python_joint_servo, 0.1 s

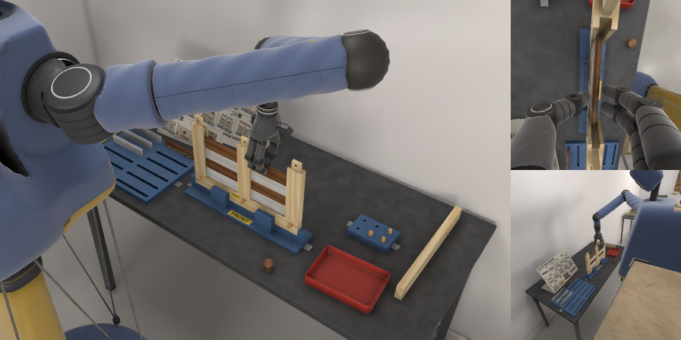R joints 109 53 -127 124 -68 1 -24, 582 -329 236, -8 -1 -100, -100 0 8, 17, tips 0 -20 177, 15 19 179, -15 19 178. Torso joints 812. Base. Camera -508 -1116 1331, 61 46 -64, 60 -80 0
arm.servo_j([1.895, 0.920, -2.217, 2.156, -1.184, 0.020, -0.411])
arm.gripper.move(0.017)
arm.move_thumb(0.000, -0.020, 0.177)
arm.move_index(0.015, 0.019, 0.179)
arm.move_middle(-0.015, 0.019, 0.178)
torso.move(0.812)
base.move(0.000, 0.000, 0.000)

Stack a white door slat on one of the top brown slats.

arm.servo_j([1.945, 0.933, -2.191, 2.177, -1.229, 0.070, -0.400])
arm.move_thumb(0.000, -0.021, 0.177)
